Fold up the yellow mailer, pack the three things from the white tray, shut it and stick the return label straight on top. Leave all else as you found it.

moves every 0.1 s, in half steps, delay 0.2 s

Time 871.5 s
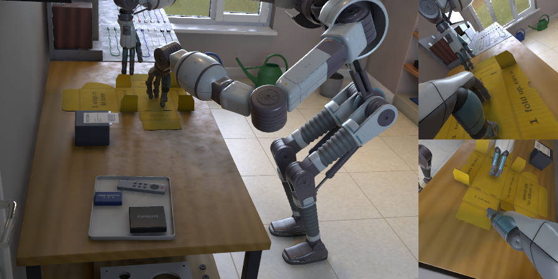C528 R434697799500584554501554416035t572628591i538678619m506690625e516624860 L472711718500600500546500411061t521483653i530402655m506401654e563666619

R501506481
Li500494500
Rm500500501 Lt500507501
hold
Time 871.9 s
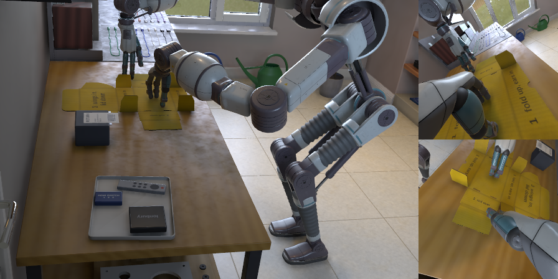C528 R435698796499584554501554416035t572628591i538678619m506690625e515625859 L472711718500600500546500411061t521482653i530401654m506401654e563665619

R497498497m500499501
R497482497m500499500 Li500494501
R496470492m500501498
R499468485m500501499
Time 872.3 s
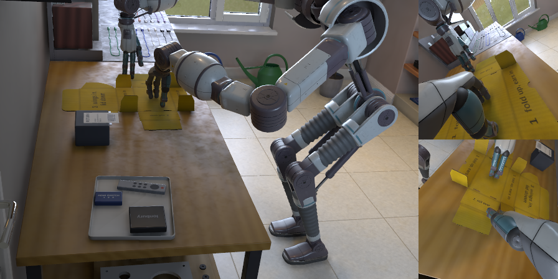C528 R435696796499584554501554416035t572628591i538678619m506689627e515624859 L472711718500600500546500411061t521482653i530402654m506401654e563665619

R501474475 Lt500508500
R501478468e492484486
R504480461e491482484
R507476452m500501499 Li500493500
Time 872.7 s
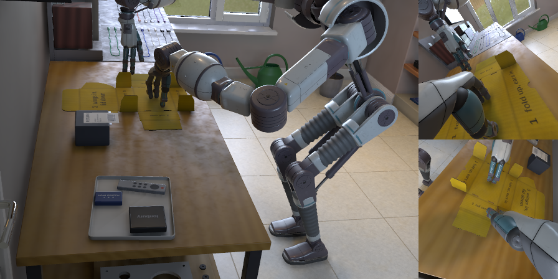C528 R436690791499584554501554416035t572628591i538678619m506689626e514622857 L472711718500600500546500411061t521483653i530402655m506401654e563665619

R509482441m500501498
R510494433 Li501492500
R510514433 Lt500508500
R510534440e486510469
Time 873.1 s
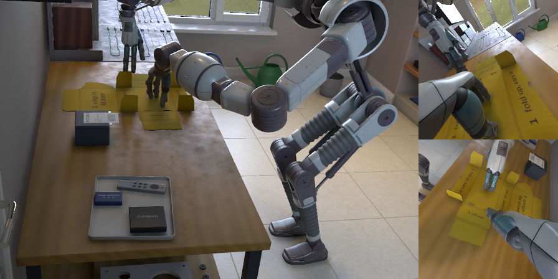C528 R439686780499584554501554416035t572628591i538678619m506689626e511620852 L472711718500600500546500411061t521483653i530402655m506401654e563665619

R507550452e487516472 Lt500509500
R504562467e491524478
R501556481e495522485
R498534493
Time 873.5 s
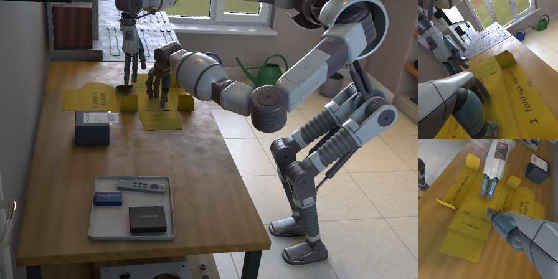C528 R441694770500584554501554416035t572628591i538678619m506690625e508623846 L472711718500600500546500411061t522482653i530401654m506401654e563666619

R496500505m499500500 Li500492501
R493466519 Lt500509501
R486438537
R483436558
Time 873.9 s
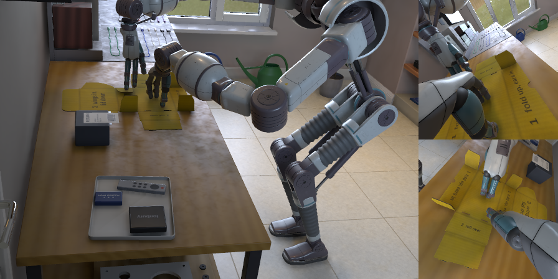C528 R441694771500585553501553415035t572628591i538678619m506690625e509623847 L472711718500600500546500411061t522483653i530402655m506401654e564666618

R480456571e516474536 Li500492500
R478476583e518482539
R490492590e529492554 Lt500510500
R514508599e540500570
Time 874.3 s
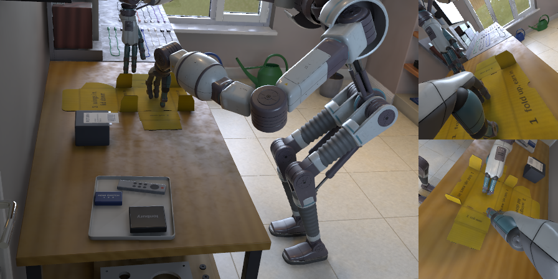C528 R438683785499584554501554416035t572628591i538678619m506689625e512618854 L472711718500600500546500411062t521483653i530399655m506401654e563666619

R534516604e552502583 Lt500510500i500494500
R541518607e560504586
R541516607e565504584
R541518607e565504578 Li500495500
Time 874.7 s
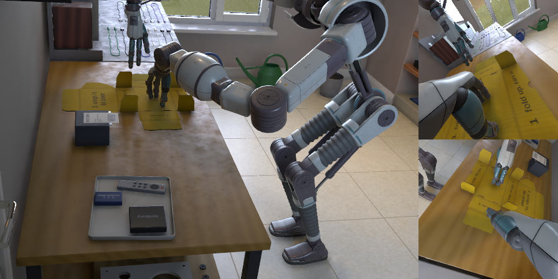C528 R443684806499584554501554416035t572628591i538678619m506689625e522619870 L472711718500600500546500411062t521483653i530400655m506401654e563666619

R536536592e554508561
R527564565e543518544
R516572536e522520521 Li500495500
R506558513
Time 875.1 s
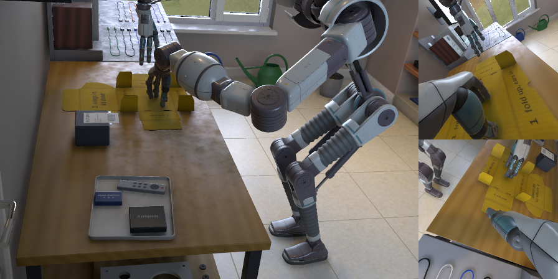C528 R451691825499584554501554416035t572628591i538678619m506689625e534620884 L472711718500600500546500411062t521483653i530400654m506401654e563665619

R500530496 Li500496500
R501516481 Lt500510501i500496501
R503508475m500500501
R502508473 Lm500499501
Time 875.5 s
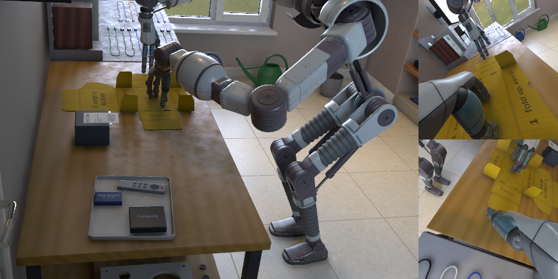C528 R453698825499585553500553415035t572628591i538678619m506689626e535623885 L472711719500600500546500411062t521483653i530400654m506401654e563665619

R499506478
R499508487 Lt500506500i500498500m500501500
Rm501501498 Lt501496499i500504499m500502499
Rm501504495 Lt501489499i500508499m500504499
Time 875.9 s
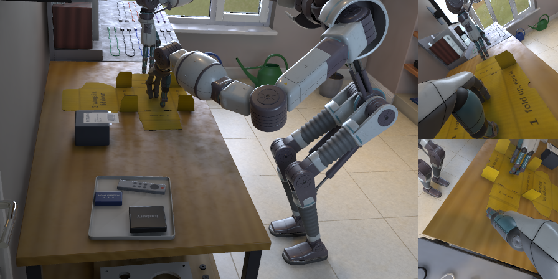C528 R454698822499585553500553415033t572628591i538678619m506686630e535623884 L472711719500600500546500411062t521483654i530400655m506401655e563665619

Rm501503497 Lt501487498i500510499m500504499
R498506493m501505494 Lt501491499i500508500m500502500
R498500489m501506493 Lt501493500i500506500m500499500
R499492487m501507491 Lt501496500i500504500
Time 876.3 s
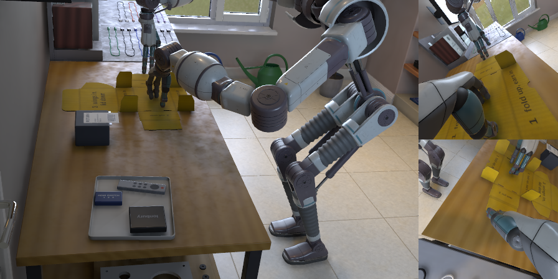C528 R454698821499585552500552415033t572628591i538678619m506685631e535623884 L472711718500600500547500411058t521482653i530401654m506405654e564665619

R498484489 Lt501497500i500503500m500498500
R499468487m502508491 Lt500498500i500502500
R498452482m503508491e493476495
R498440476m503509490 Lt500498500m500499500
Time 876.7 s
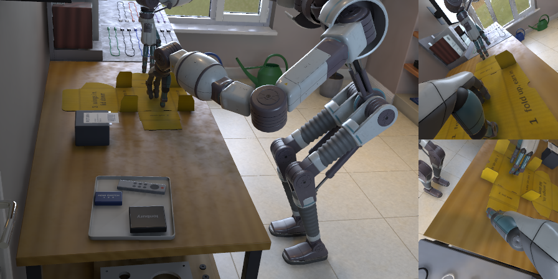C528 R454695821499584555500555416033t572628591i538678619m505684631e534622883 L472711718500600500546500411060t521483653i530401654m506403654e563665619

R499436474m503510489 Li500501501
R500436470m503511488 Lt500499501
R501440468m502511487
R503444463m502509488
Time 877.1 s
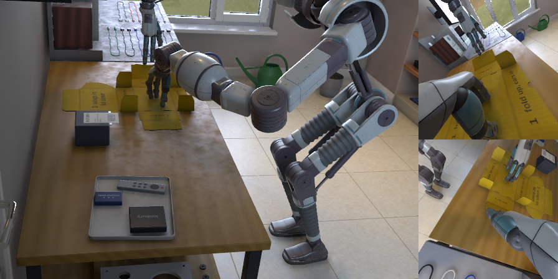C528 R455682817499584555500555416035t572628591i538678619m507689627e533617882 L472711718500600500546500411060t521483653i530402654m506402654e563666618

R503450456m501507489 Lm500499501
R503462463m500505492
Rm499504494
R496498494
